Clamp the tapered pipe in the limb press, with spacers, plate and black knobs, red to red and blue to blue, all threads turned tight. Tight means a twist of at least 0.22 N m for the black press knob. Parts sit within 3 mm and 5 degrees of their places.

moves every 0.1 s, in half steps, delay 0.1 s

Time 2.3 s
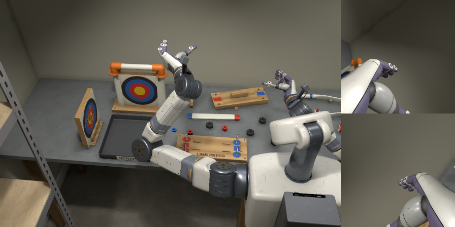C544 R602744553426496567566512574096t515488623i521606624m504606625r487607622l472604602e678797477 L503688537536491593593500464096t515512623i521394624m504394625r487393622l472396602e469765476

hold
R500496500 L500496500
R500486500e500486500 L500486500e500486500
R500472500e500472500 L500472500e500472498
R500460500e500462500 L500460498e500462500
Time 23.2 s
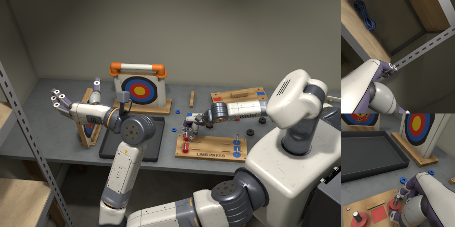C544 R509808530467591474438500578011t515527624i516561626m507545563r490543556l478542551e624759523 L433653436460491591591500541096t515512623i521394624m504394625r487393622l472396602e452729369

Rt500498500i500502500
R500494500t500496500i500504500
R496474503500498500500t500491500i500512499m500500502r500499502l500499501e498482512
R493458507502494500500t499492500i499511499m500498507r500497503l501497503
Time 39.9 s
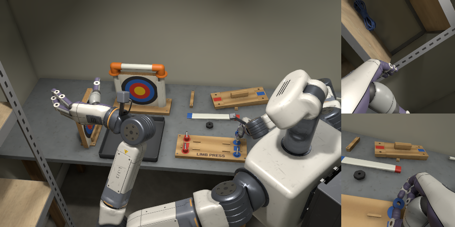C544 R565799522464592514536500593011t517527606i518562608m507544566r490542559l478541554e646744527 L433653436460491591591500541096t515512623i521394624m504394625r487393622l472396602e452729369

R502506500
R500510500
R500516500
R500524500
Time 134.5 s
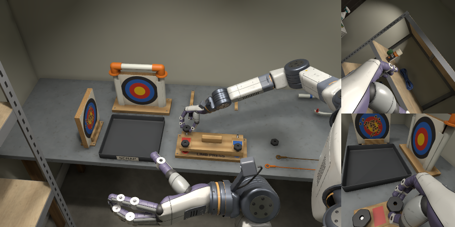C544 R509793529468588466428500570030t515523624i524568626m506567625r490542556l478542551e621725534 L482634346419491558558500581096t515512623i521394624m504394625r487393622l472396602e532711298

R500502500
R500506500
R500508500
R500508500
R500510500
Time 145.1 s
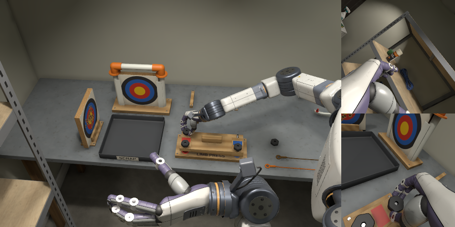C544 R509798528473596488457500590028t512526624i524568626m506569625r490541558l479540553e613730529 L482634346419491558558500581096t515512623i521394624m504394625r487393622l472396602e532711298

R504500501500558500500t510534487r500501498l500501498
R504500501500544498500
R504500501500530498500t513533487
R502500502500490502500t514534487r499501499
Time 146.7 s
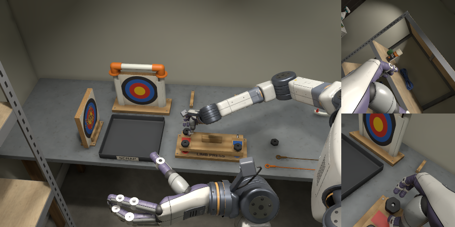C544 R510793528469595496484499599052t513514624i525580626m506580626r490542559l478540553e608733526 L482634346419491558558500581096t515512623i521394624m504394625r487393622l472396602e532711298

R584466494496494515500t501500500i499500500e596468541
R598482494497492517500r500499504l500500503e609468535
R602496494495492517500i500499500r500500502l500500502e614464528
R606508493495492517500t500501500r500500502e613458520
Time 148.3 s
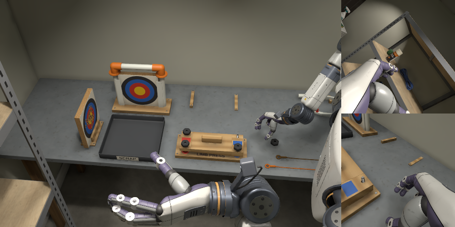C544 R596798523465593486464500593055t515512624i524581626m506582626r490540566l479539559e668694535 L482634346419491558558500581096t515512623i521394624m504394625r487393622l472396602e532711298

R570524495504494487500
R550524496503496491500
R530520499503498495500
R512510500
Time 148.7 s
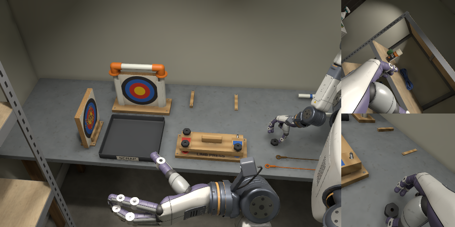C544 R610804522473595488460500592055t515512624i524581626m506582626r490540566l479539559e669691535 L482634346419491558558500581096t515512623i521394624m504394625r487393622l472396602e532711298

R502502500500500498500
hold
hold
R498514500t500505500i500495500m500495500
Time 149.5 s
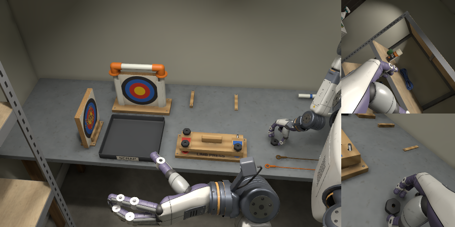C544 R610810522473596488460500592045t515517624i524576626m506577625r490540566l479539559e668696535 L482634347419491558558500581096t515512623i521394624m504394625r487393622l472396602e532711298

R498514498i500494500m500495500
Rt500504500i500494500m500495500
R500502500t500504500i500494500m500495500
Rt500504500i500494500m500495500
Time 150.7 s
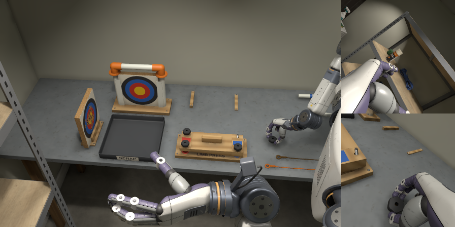C544 R605807522474596487455500589030t515522624i524566625m506568625r490540562l479539556e667696535 L482634346419491558558500581096t515512623i521394624m504394625r487393622l472396602e532711298

R427454502500474500500t501514497r500500497l500500498
R419454503500472500500l500500498
R413454502500472500500t502514497m500493498r500501497l500501498
R413456502500470500500t502515497i499491498r500501497l500501498
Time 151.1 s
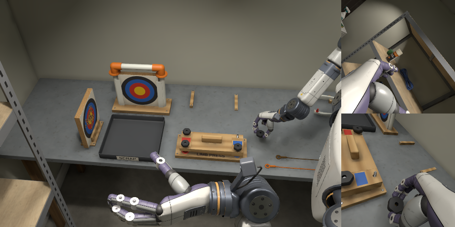C544 R588796522478596482438500579030t515522624i524566625m506568625r490540559l479540554e668692535 L482634346419491558558500581096t515512623i521394624m504394625r487393622l472396602e532711298

R417460501502470500500l500501498
R419474503502472500500r500501498
R425492500502476500500t502516497l500501499
R452512502500484500500m500493498r500501499
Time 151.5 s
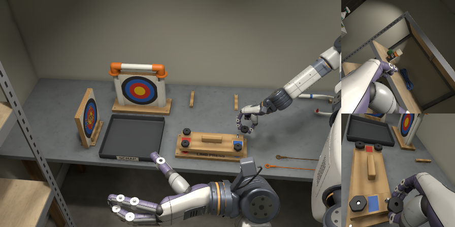C544 R571789522482596479423500564029t515522624i524566625m506567625r490541557l478541552e665696536 L482634346419491558558500581096t515512623i521394624m504394625r487393622l472396602e532711298

R476522500500492500500r499502499
R492518499t502517496i498491498
hold
Rt502518496i498490497m500492497
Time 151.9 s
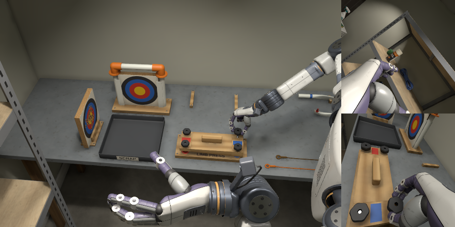C544 R565793522484596478420500560029t515523624i524566626m506568625r490543556l478542551e662704537 L482634347419491558558500581096t515512623i521394624m504394625r487393622l472396602e532711298

R502500500
hold
hold
R502502498
R502506498
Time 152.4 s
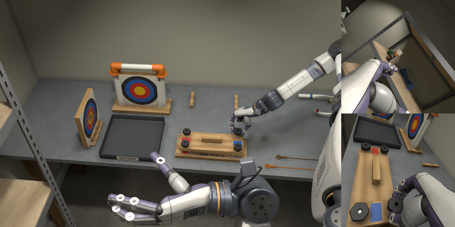C544 R565793522484596478420500560029t515522624i524566625m506567625r490543556l478542551e662704537 L482634347419491558558500581096t515512623i521394624m504394625r487393622l472396602e532711298

R500508500
R500510500
R500510500
R500510500
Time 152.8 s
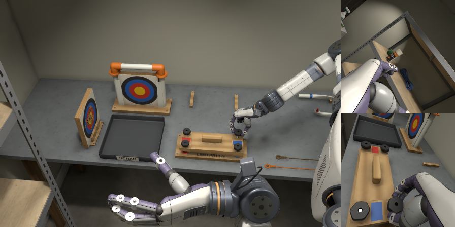C544 R566794522484596478420500560029t515522624i524566625m506567625r490543556l478542551e661705537 L482634346419491558558500581096t515512623i521394624m504394625r487393622l472396602e532711298

R500510500
R500510502
R500510500500498500500
R500506500
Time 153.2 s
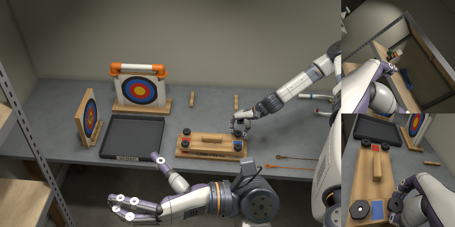C544 R566797522484596478420500560029t515522624i524566625m506567625r490543556l478542551e661706537 L482634346419491558558500581096t515512623i521394624m504394625r487393622l472396602e532711298

hold
hold
R502500498504494497500t501513497i499492498m500494498
R502500498509486494500t500504499i500497499m500498499
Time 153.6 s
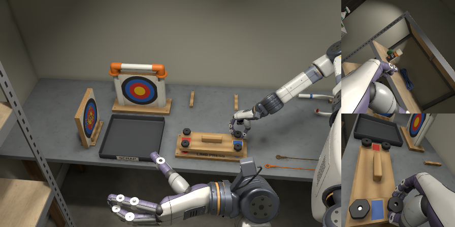C544 R566797522484596478419500559029t516523624i524566625m506567625r490543556l478542551e661706537 L482634346419491558558500581096t515512623i521394624m504394625r487393622l472396602e532711298

R501500496515478492500t500499500i500501500m500501500
R499500496518476489500t499497500i500503500m500503500
R490500502513484492500t499495500i499504500m500504500
R479500505t499490500i499511500m500510500r500498504l501498503
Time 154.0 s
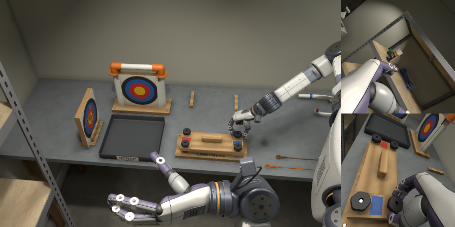C544 R566797522493599487411500546034t516521624i525569626m506570625r490543556l478542551e660707537 L482634346419491558558500581096t515512623i521394624m504394625r487393622l472396602e532711298

R472500502500498500500t499492500i499509500m500508500r500499504l500499503
R469500497m500505500r500498507l501498505
R469500497i500501500r500500504e476516502
R470498501t501505500r500500504l500500502
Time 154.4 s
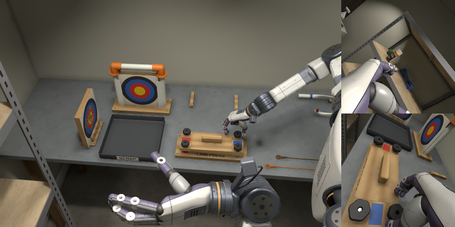C544 R560798522494599487410500544058t514506624i523579626m506578625r490541561l478540555e657711537 L482634347419491558558500581096t515512623i521394624m504394625r487393622l472396602e532711298

R473498510t501510500r500500502l500500502
R477500522t500514500r500500502
R485498533t497516500r500500502
R496498537t493518500l501500502
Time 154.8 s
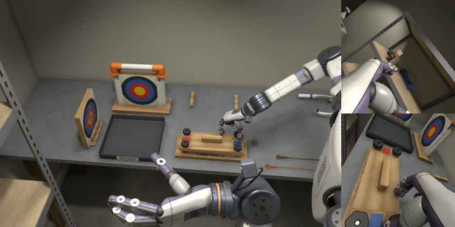C544 R556798522494599487411500545060t524503624i524578626m506578625r490541564l478540558e653714537 L482634346419491558558500581096t515512623i521394624m504394625r487393622l472396602e532711298

R510500539t488517499r500499501
R524506535t485510499r500499501
R533508519t486500500
R535508504t487492501
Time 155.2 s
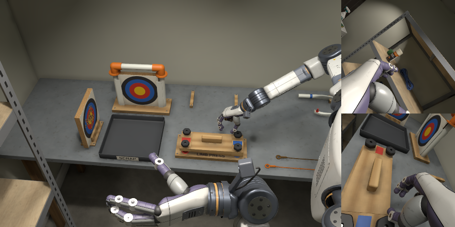C544 R557797528493599487411500545034t518529622i524578626m506578625r490540566l479540559e654712537 L481635346419491558558500581096t515512623i521394624m504394625r487393622l472396602e532711298

R531506489t491487502
R523504478t496484502
R512502472t500485501
R501500471t504487501
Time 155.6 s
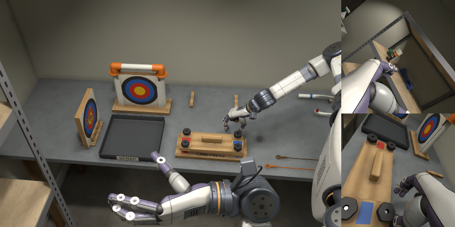C544 R562797527494599488410500545044t504520623i524578626m506578625r490540566l479540560e658709537 L482634347419491558559500581096t515512623i521394624m504394625r487393622l472396602e532711298

R490500473t507491501
R482500477t510495501
R475500486t512500501
R471500497t513505501
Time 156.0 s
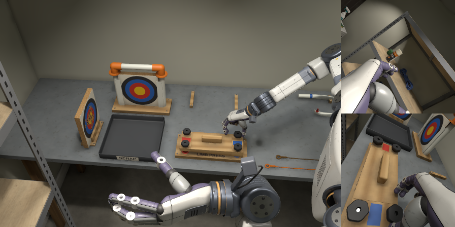C544 R560798522494599488410500544060t508504624i524578626m506578625r490540566l479540560e656711537 L482634347419491558558500581096t515512623i521394624m504394625r487393622l472396602e532711298

R473500508t510510501
R477498520t506514500
R486498529t500516500
R497500533t497517500
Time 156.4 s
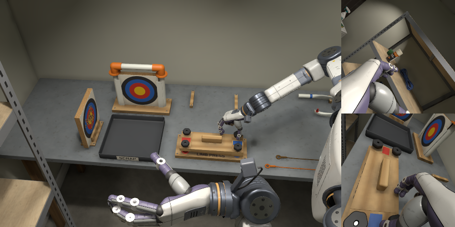C544 R555798523494599487410500545059t526504624i524578626m506578625r490540566l479540560e653714537 L482634346419491558558500581096t515512623i521394624m504394625r487393622l472396602e532711298

R511502533t494513500
R521502531t490509500
R529502520t487502500
R535504506t487494501
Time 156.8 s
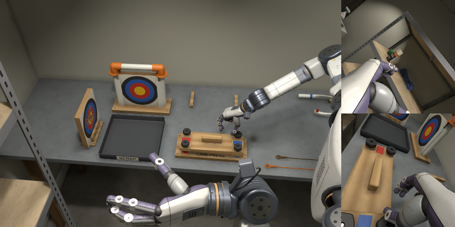C544 R556797528493599487411500545036t526527623i524578626m506578625r490540566l479540560e654712537 L481635346419491558558500581096t515512623i521394624m504394625r487393622l472396602e532711298

R533506491t485488501
R529506479t486480502
R520506471t490474503
R507506466t498475502
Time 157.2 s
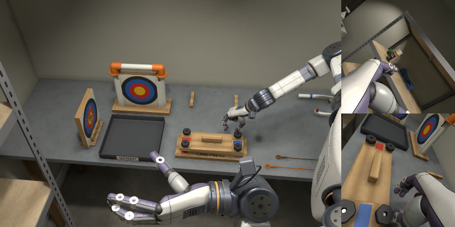C544 R562797527494599488411500545037t506526622i524578626m506578625r490540566l479540560e658709537 L482634347419491558559500581096t515512623i521394624m504394625r487393622l472396602e532711298

R491504469t503483501
R482502479t506491501
R476500490t508497501
R474500500t509502501
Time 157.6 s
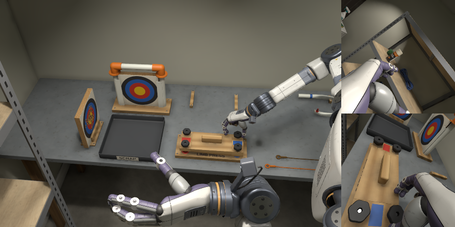C544 R560798522494599487410500544062t507502623i524578626m506578625r490540566l479540560e656711537 L482634346419491558558500581096t515512623i521394624m504394625r487393622l472396602e532711298

R475500510t509508501
R479498520t506512501
R484498529t501515500
R494498535t496518500
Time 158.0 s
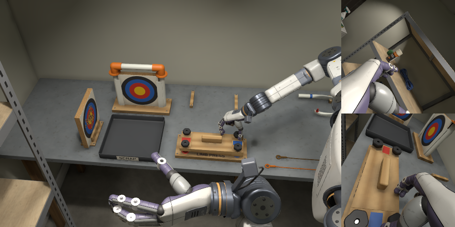C544 R556798523494599487411500545065t523498624i524578626m506578625r490540566l479540560e654714537 L482634346419491558558500581096t515512623i521394624m504394625r487393622l472396602e532711298

R506500538t491521500
R518500538t487520500
R531504529t481514499
R537508516t481502500
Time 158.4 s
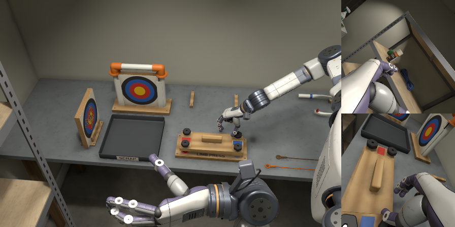C544 R556797527493599487411499545038t528526623i524578626m506578625r490540566l479540560e654713537 L481635346419491558558499581096t515512623i521394624m504394625r487393622l472396602e532711298

R536508496t484492501
R529506481t489485502
R516506471t494481503
R503504467t499482502
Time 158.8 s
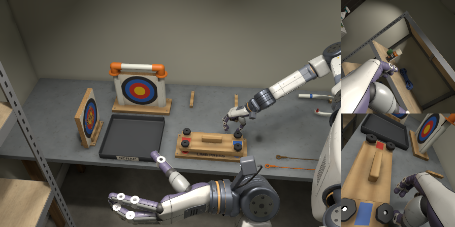C544 R562798527494599488411500545037t506526622i524578626m506578625r490540566l479540560e658709537 L482634347419491558559500581096t515512623i521394624m504394625r487393622l472396602e532711298

R491504471t503486502
R482502477t510491502
R475500486
R472500490500498500500t514503502
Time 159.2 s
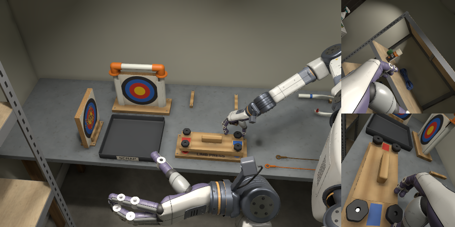C544 R560798522494599488410500544060t503504623i524578626m506578625r490540566l479540560e657711537 L482634347419491558558500581096t515512623i521394624m504394625r487393622l472396602e532711298

R472500478500484500500t513509501
R476500467500470502500t511514501
R499502470500464500500t506513500
R521500478500462500500t499507500
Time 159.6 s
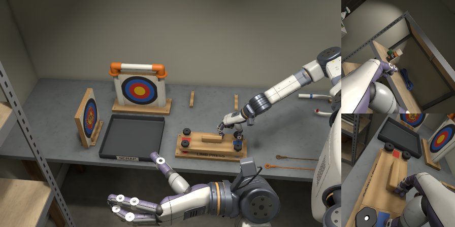C544 R556798518496599488405500531053t518511625i522578626m506578625r490540566l479540560e653714537 L482634346419491558558500581096t515512623i521394624m504394625r487393622l472396602e532711298

R533502476498458500500t496504500
R535500478498458500500t496501500i503494500
R532498487498458500500t497500500i504495500
R528498510500462500500i501499500
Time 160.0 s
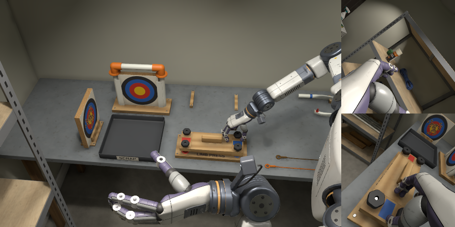C544 R562798515500599486400500502048t516516625i523579626m506578625r490540566l479540560e655710537 L482634346419491558558500581096t515512623i521394624m504394625r487393622l472396602e532711298

R520502521500462500500
R514504526500462500500
R506502523500462500500
R499498518500462500500
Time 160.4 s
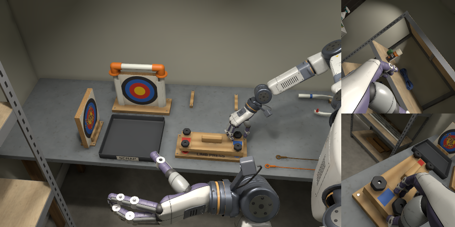C544 R566799519503599487403500475048t515516625i524578626m506578625r490540566l479540560e657707538 L482634347419491558559500581096t515512623i521394624m504394625r487393622l472396602e532711298

R496498511500474500500
R497500505
R500500502500498500500
hold
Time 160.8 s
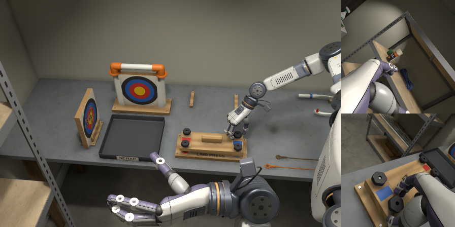C544 R566798522505599488408500461048t515516625i524578626m506578625r490540566l479540560e654709538 L482634346419491558558500581096t515512623i521394624m504394625r487393622l472396602e532711298

hold
R498500500500506500500t500504500i500496500m500496500
R496498501498512500500t500505500i500494500m500495500
R498498500498516500500t500505500m500495500
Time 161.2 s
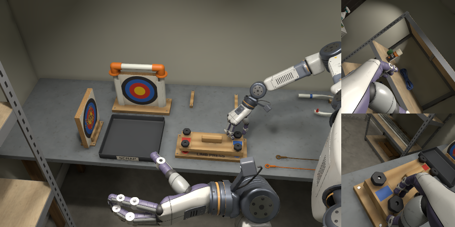C544 R566798522505599487407500463044t515517625i524576626m506577625r490540566l479540560e654709538 L482634346419491558558500581096t515512623i521394624m504394625r487393622l472396602e532711298

R500500500500522500500t500505500i500494500m500495500
R502502500502530498500t500504500i500494500m500495500
R502500500502534498500t500505500i500494500m500495500
R500500500500536500500t500505500i500498500m500495500
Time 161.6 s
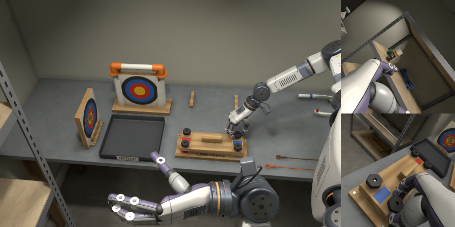C544 R566798522503599486402501481033t515522625i524569626m506571625r490540566l479540560e656707538 L482634347419491558558500581096t515512623i521394624m504394625r487393622l472396602e532711298

R502500502500538500500t500507499i499495499m500497499
R502500502500540500500t502521494i498489496m500491496r500500497l500500498
R502500500500542500500t504532488i497483494m499485493
R500500502500542500500r500500497l501500497
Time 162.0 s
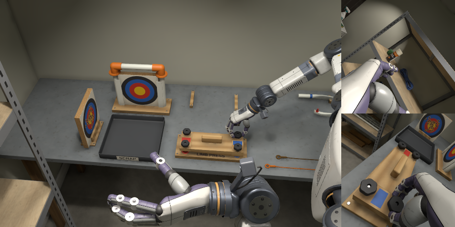C544 R566798521499599486400501510029t514525624i524568625m506569625r490540565l479540559e658706537 L482634346419491558558500581096t515512623i521394624m504394625r487393622l472396602e532711298

R500500502500546500500t505531489i497482495m500484494r500500497
R500498502500552500500t505532488i497481494m500484494l501501498
R500498502500556502500r500500497l500500498
R500498502500558502500r500500497l500500498
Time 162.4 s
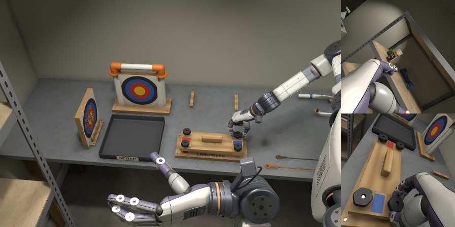C544 R566798521495599487410501544028t514525624i524568626m506569625r490540562l479540556e659707537 L482634346419491558558500581096t515512623i521394624m504394625r487393622l472396602e532711298

R500498502500558500500
R500498502500558500500r500501497l500501498e476528500
R500498502502556500500
R502498502502556500500
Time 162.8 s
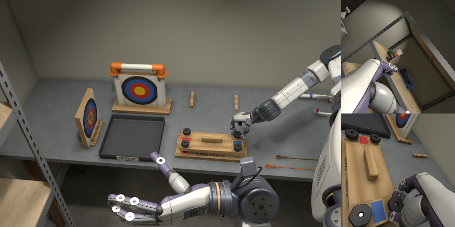C544 R566798521489599491437500578028t515525624i524567625m505568625r490540558l478540553e656712537 L482634346419491558558500581096t515512623i521394624m504394625r487393622l472396602e532711298

R502498502500558500500t505537485i497480493m500483493r500501498l500501498
R502498502500558498500
R502498502500558498500t507536485r500501499
R502500502500558498500t509536485r500502499
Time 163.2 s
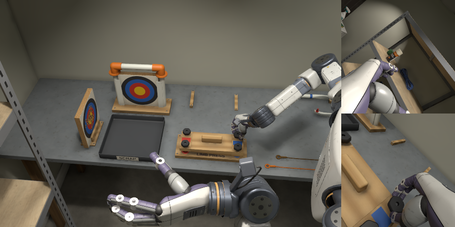C544 R565798521486599496475501597027t511525624i524566625m506568625r490541556l478542551e649721536 L482634346419491558558500581096t515512623i521394624m504394625r487393622l472396602e532711298

R504500501502558498500
R506500501502558498500t513537486e457538487
R506500501500548498500
R506500501500534498500t515537485
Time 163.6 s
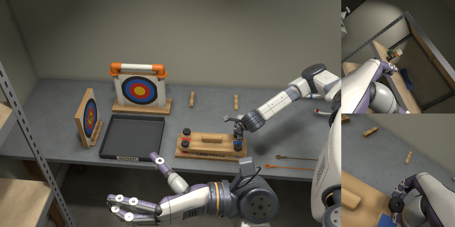C544 R565798521486599502516500599027t508525624i525565625m507569625r490543556l478542551e641731533 L481635346419491558558500581096t515512623i521394624m504394625r487393622l472396602e532711298

R506500501500524500500
R502500500500492500500t518537485m499481492
hold
hold
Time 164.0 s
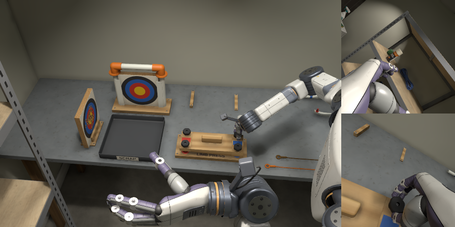C544 R565798521486599502520500598027t509525624i525565625m507569625r490543556l478542551e638733532 L482634347419491558559500581096t515512623i521394624m504394625r487393622l472396602e532711298

hold
Rt517538484i496481493
R502498500t511522494i497489497m499489496
Rt501502500i500499500m500499500
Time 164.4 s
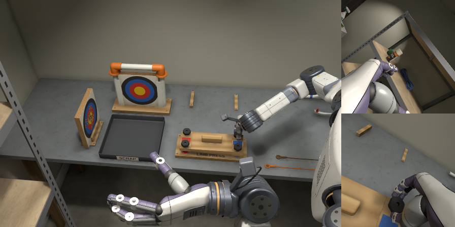C544 R565798521486599502519501598027t510525624i525566625m507569625r490543556l478542551e639732532 L482634346419491558558500581096t515512623i521394624m504394625r487393622l472396602e532711298

R502496500t500498500i500502500m500502500
Rt500496500i500504500m500504500
R502488502501500504500t502491499i500509499m500509499r500499502l500499501
R505468505502500512500t505479499i499521499m500520500r500498504l500499504
R511448518504498522500t504472500i499530499m500528500r500497505l501497504
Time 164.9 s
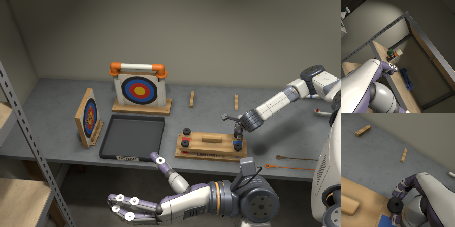C544 R566797522485599503520501598037t510520624i525570626m507573625r490543556l478542551e640732532 L482634346419491558558500581096t515512623i521394624m504394625r487393622l472396602e532711298

R520436537507494533500t504476500i498527500m500527500r500499506l501499505
R529432556508492539500t502483499l500500503
R534434570506488538500r500500504l500500503
R534438575503486530500i500503499
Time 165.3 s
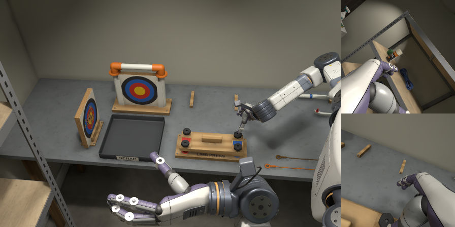C544 R569784530463593506516500599096t514491624i524603625m507604626r490541563l478540557e653717536 L482634347419491558559500581096t515512623i521394624m504394625r487393622l472396602e532711298

R533438582501486518500t500499500
R531444582501486504500r500500502l501500501
R531450582501488494500l501500501
R525462569500488490500
